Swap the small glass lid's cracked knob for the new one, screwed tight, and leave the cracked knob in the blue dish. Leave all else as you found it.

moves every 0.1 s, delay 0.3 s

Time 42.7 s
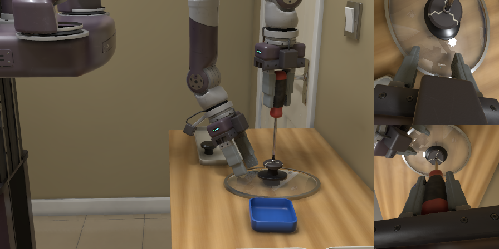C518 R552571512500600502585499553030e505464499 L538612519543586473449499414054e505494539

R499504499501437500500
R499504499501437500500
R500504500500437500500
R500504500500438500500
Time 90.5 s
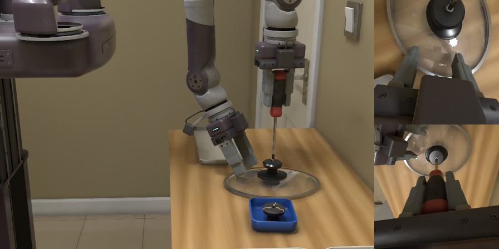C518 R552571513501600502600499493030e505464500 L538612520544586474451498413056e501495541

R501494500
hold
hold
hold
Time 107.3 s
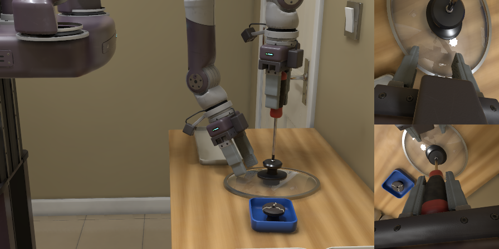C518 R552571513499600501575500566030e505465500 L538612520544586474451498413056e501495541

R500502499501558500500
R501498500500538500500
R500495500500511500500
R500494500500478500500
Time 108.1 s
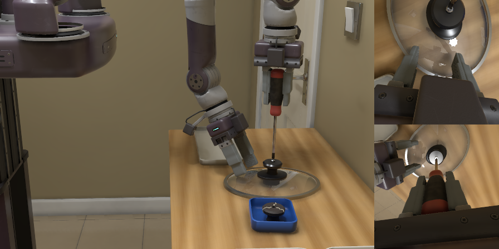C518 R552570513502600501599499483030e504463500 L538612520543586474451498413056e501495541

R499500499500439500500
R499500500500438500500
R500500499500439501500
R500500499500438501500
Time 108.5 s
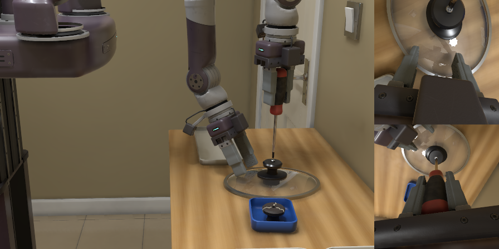C518 R552570513500600502575499566030e504464500 L538612520543586474451498413056e501495541

R500499499501437500500
R500499500501438500500
R500499499500439500500
R500499499500438500500
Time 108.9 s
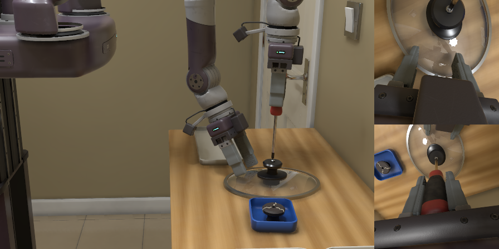C518 R552570513498600501495499600030e505464500 L538612520543586474451498413056e501495541

R500500499500438500500
R500500500500438500500
R500500500500439500500
R500499499500438500500
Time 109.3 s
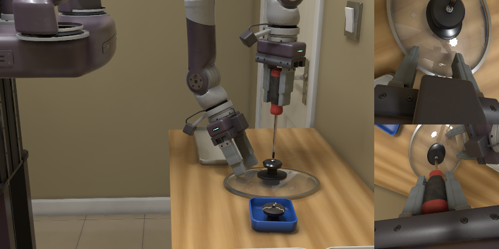C518 R552570513498600499419499559030e505464500 L538612520543586474451498413056e501495541

R500499499500439500500
R500499500500439501500
R500500500500438501500
R500500499501438500500
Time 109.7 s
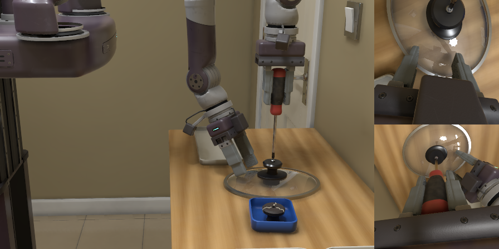C518 R552570512500600498404499473030e504464501 L538612520543586474451498413056e501495541

R500499499501442500500
R500499500500463500500
R500500500500486500500
hold
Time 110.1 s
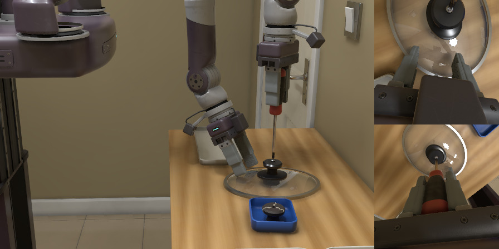C518 R552570512502600498461499408030e504463501 L538612520543586474451498413056e501495541

hold
R500504499500502500500
R500508499500507500500
R499506500500525500500
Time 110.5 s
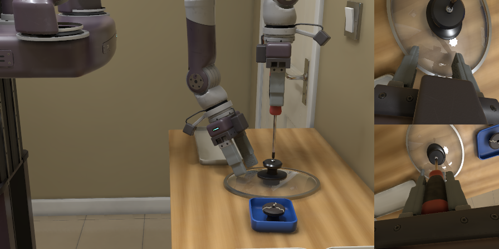C518 R552570513502600498482499402030e504463501 L538612520543586474451498413056e501495541

R499503500500545500500
R499503499500557500500
R500503499500561500500
R499503499500562500500
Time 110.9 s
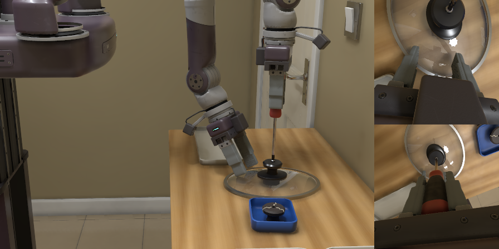C518 R552571513502600498458499409030e504465501 L538612520544586474451498413056e501495541

R499503500500563500500
R499503500500562500500
R500503500500563500500
R499503500500563500500
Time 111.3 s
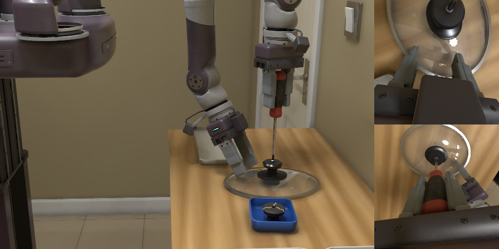C518 R552571512500600498404499474030e505465501 L538612520544586474451498413056e501495541

R499503500500562500500
R499503500500562500500
R500503500501563500500
R500503500501563500500
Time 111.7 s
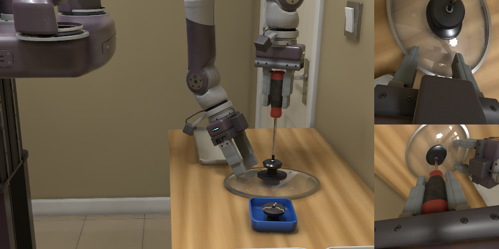C518 R551571513498600498419499559030e505466501 L538612520544586474451498413056e501495541

R500503500500562500500
R500503500500562499500
R500503500500562499500
R500503499501563499500
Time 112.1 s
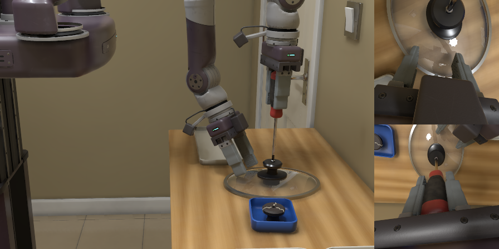C518 R552571513498600500497499600030e505466500 L538612520544586474451498413056e501495541

R500503499501562500500
R500503499500563500500
R500503500500563500500
R500503500500563499500
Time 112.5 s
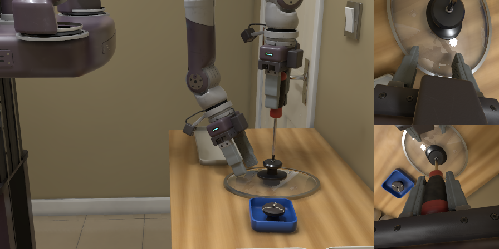C518 R552571513500600501568499574030e505465500 L538612520544586474451498413056e501495541

R500502499500558500500
R500498499501537500500
R500495499501511500500
R500494500500479500500
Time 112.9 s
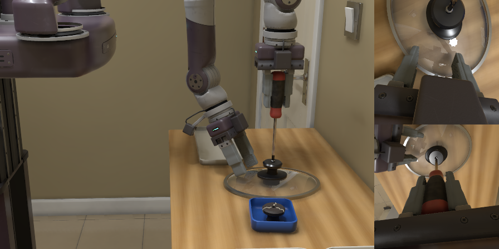C518 R552571513502600501598499482030e504464500 L538612520544586474451498413056e501495541

R499497500500453500500
R500499500500440500500
R500499499500438501500
R500499499500438501500
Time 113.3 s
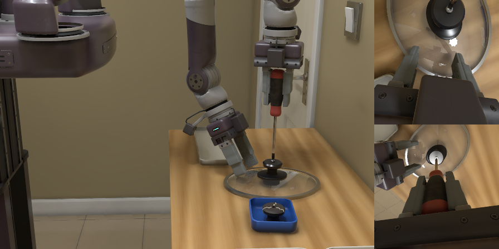C518 R552570513502600502598499482030e504463500 L538612520543586474451498413056e501495541

R499500499501439501500
R499500500501439500500
R499499500501439500500
R500499499500438500500
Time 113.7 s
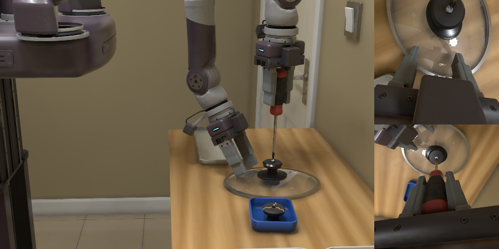C518 R552570513499600502575499566030e504464499 L538612520543586474451498413056e501495541

R500500499500439500500
R500500499500438500500
R500499499500438500500
R500499499500438500500
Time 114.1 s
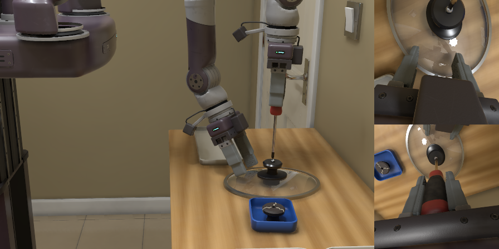C518 R551570513498600501496499600030e505464500 L538612520543586474451498413056e501495541

R500499500500438500500
R500500500500438500500
R500500499500439500500
R500500499500438501500
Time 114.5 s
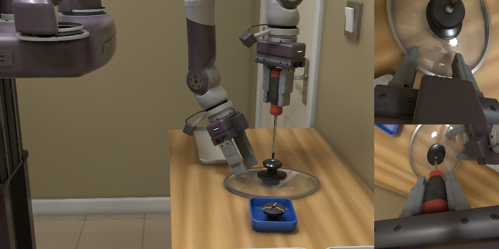C518 R551570512498600499419499558030e504464500 L538612520543586474451498413056e501495541

R500499500500438501500
R500499500501439500500
R501499500501438500500
R500500499500438500500
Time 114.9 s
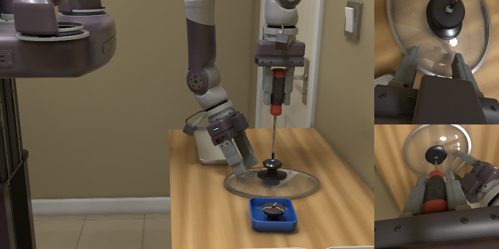C518 R551570512499600497404498473030e504464501 L538612520543586474451498413056e501495541

R500500499500442500500
R500500500501463500500
hold
R500499499500498500500
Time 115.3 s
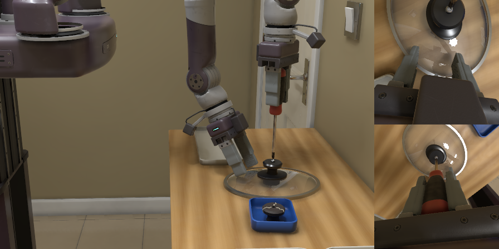C518 R552570512502600498461499408030e504463501 L538612520543586474451498413056e501495541

R500499499
hold
R499501500
R499504500500501500500
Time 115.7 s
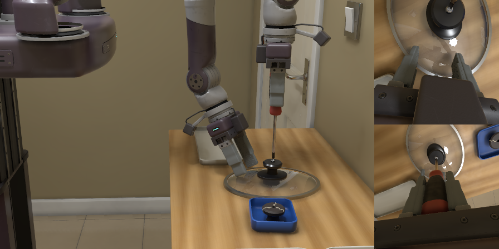C518 R552570512502600499482499402030e504463500 L538612520543586474451498413056e501495541

R499508500500506500500
R500506499500525500500
R499504499500546500500
R499503499500558500500
R499503500500562500500
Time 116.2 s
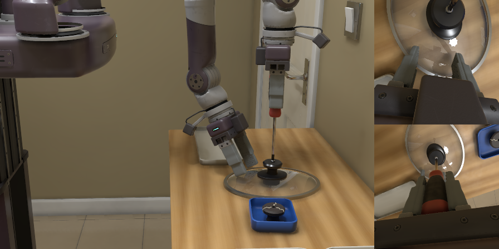C518 R552571513502600498474499403030e504465501 L538612520544586474451498413056e501495541

R499503499500562500500
R499503499500563500500
R499503499500563500500
R499503500500563500500
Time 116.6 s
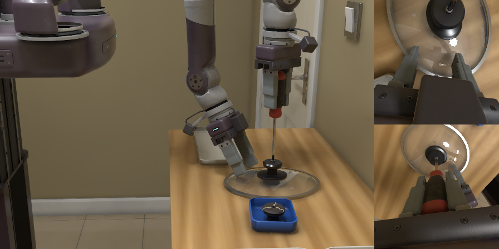C518 R552571513501600497412499453030e505465501 L538612520544586474451498413056e501495541

R499503500500563500500
R500503500501562500500
R500503500501563500500
R500503500501561500500
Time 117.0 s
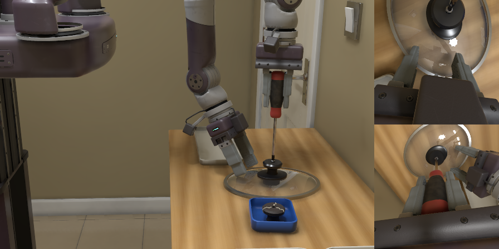C518 R551571513499600498408500539030e505465501 L538612520544586474451498413056e501495541

R499503500501548500500
R499503500501533500500
R501500500500488500500
hold
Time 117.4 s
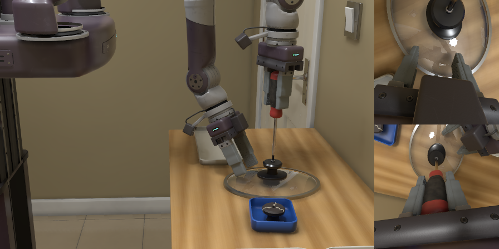C518 R551571513498600500468500595030e505466500 L538612520544586474451498413056e501495541

hold
hold
hold
R500496499
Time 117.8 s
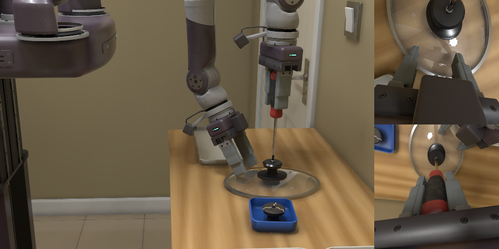C518 R552571513498600499464500593030e505466500 L538612520544586474451498413056e501495541

R499492498501498500500 L498506501
R495486499501488500500 L498492501501501498500
R488481500500477500500 L498475500499501495500
R480479501499467500500 L499459498494500486500
R476479502500461500500 L497453497489500478500
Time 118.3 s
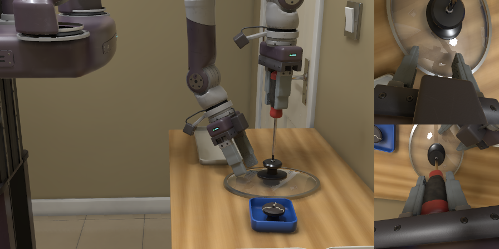C518 R551571513498600501462498593030e504463500 L537612520543586474451498413056e501493542

R481483503500467500500 L497454497485501472500
R487489502500478501500 L497457497484502471500
R494495501500488501500 L497459497483502471500
L498460495483501472474
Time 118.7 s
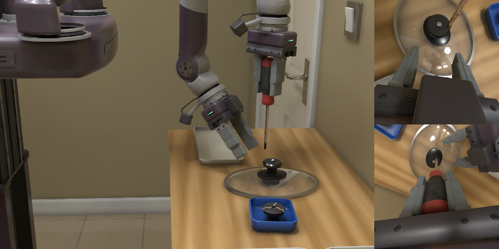C518 R544562513499600500423499564030e497455500 L537595519561571465450500414056e497486542

L503466493484501474500
L510472489486501477500
L515481487490501482500
L517489488492501487500
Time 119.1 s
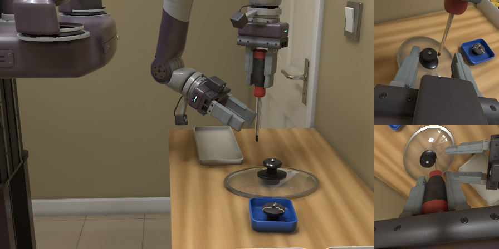C518 R542560513498600500414499552030e496454500 L537579517581532451448500415030e495493542

L511495492495500493500
L504498498498500497470
hold
hold
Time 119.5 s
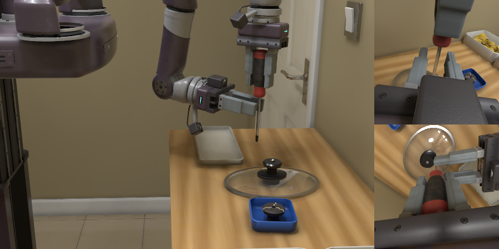C518 R542560513498600500415499552030e496454500 L543572512585506447447500415030e495501542

hold
hold
hold
R499500499499500500530
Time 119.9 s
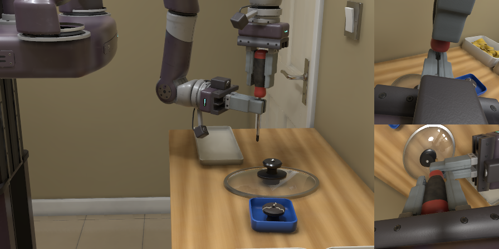C518 R542560513499600500415499552030e496454500 L544572512585505447447500415005e495501542

hold
hold
hold
hold
hold
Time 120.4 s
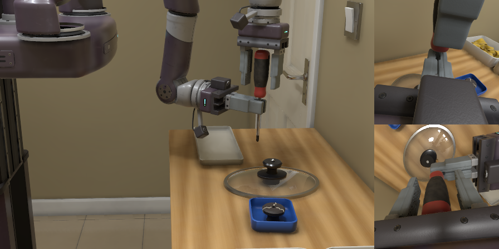C518 R542560513499600500415499552060e496454500 L544572512585505447447500415005e496501542

R499490501500500499500
R500473501501500496500
R500457501502500494500
R500447501503500492500
R501449501503500492500 L497501504499499505500
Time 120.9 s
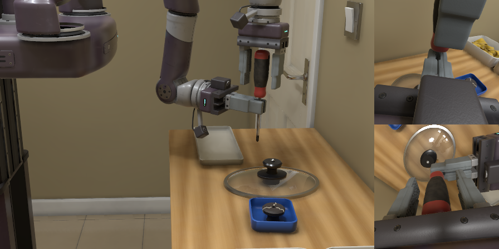C518 R543558513500600500415500552060e493451499 L544572512585505447447500415005e496501542

R501458501502500494500 L497504512496496514500
R501473501501500496500 L498507520493493523500
R501488501 L497509525490491528500
R500497501 L496510527489489529500
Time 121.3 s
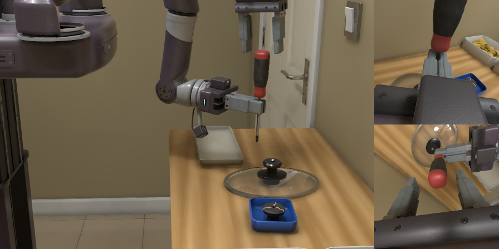C518 R543540513510599503415507552060e483441496 L543572513585507447447498415005e496500542

L495510528490487529500
L494510527490485528500
L493509527490483527500
L493509526491481527500
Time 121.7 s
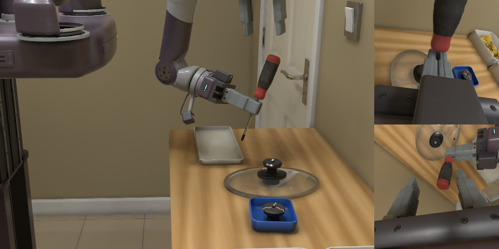C518 R544533513513599504415509552060e480438495 L542577524583536457468466411005e497486548

R498499500 L493509526492480526500
L494508526492479525500
L493508526492478524500
L493507525493477523500
